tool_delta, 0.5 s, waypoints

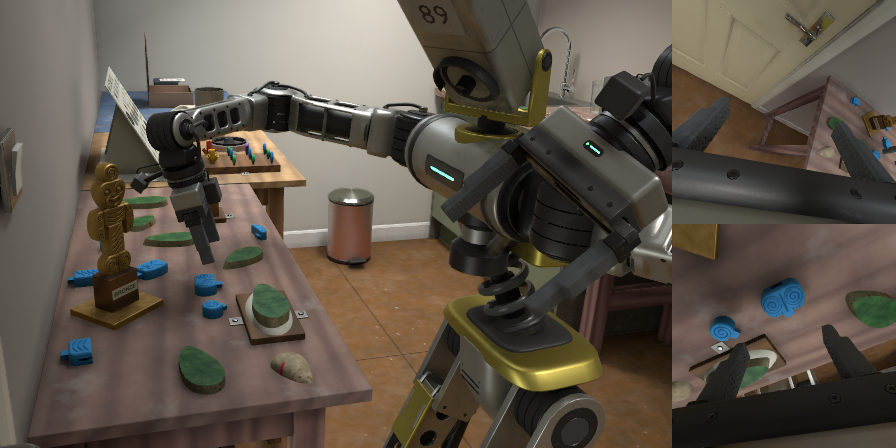R -203 425 1065, 26 96 7, -7 -5 100, 79. L 139 198 506, -73 68 -9, -43 -34 84, 110. Base. Camera 514, 1 33 94, 100 -4 0

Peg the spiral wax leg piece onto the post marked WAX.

R526507541501511480500 L500500500 B500500500
